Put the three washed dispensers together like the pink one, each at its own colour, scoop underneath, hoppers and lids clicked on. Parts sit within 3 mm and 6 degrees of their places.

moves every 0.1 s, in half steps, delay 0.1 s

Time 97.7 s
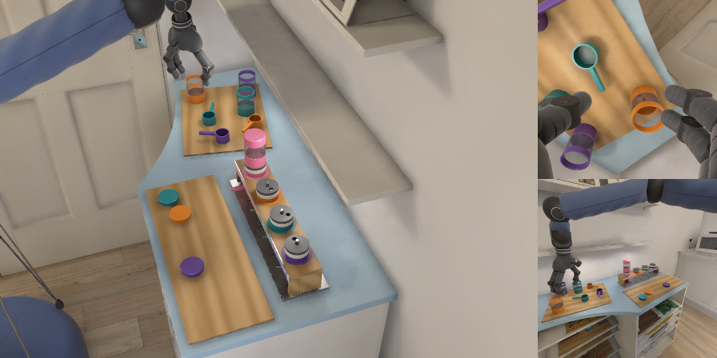C542 R439753656504599510414498552079t500449677i515550678m485550678e430636540

R494516577e466532573
R497512554502502498500
R498504528
hold
hold
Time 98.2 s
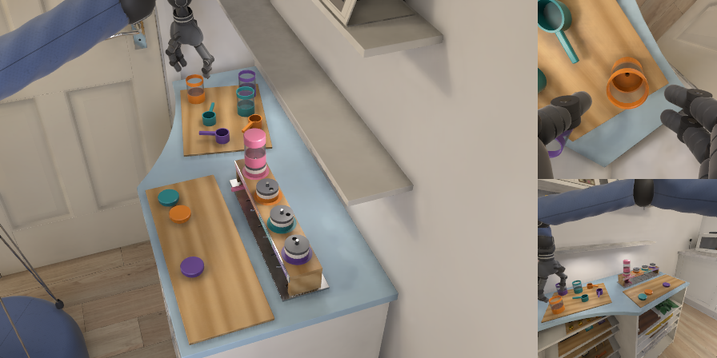C542 R438757672505599511415499553079t500449677i515550678m485550678e422642557

hold
hold
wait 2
R500500500
hold
R498498500
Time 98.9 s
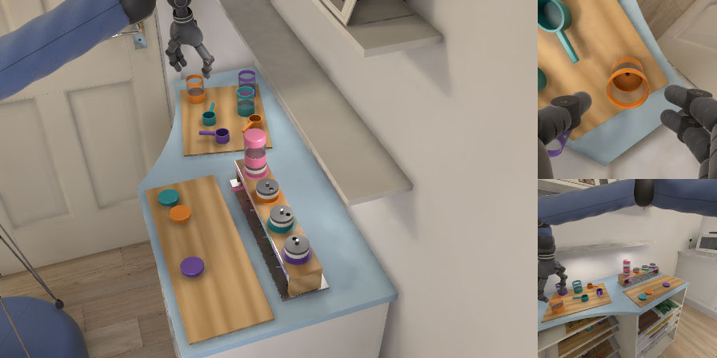C542 R438757671505599511415499552079t500449677i515550678m485550678e423642556

hold
hold
R496516502t500505500i500495500m500495500
R494534502
R494542502t500505500i500495500m500495500
R496536502t500505500i500495500m500495500
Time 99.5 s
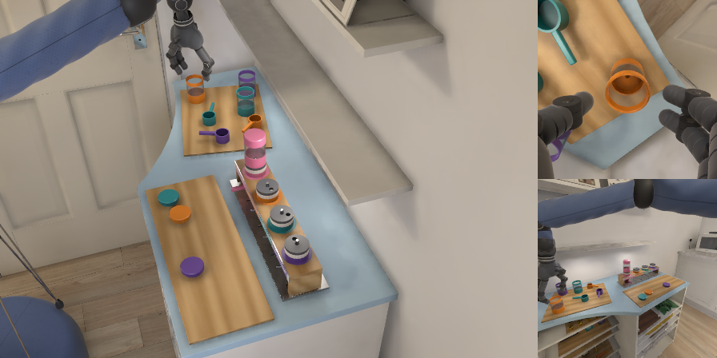C542 R438761672505599511415499552073t500452677i515547678m485547678e423645557

R496528500t500505500i500495500m500495500
R496520500502498500500t500505500i500495500m500495500
R498508500t500505500i500495500m500495500
Rt500505500i500495500m500495500
Rt500505500i500495500m500495500
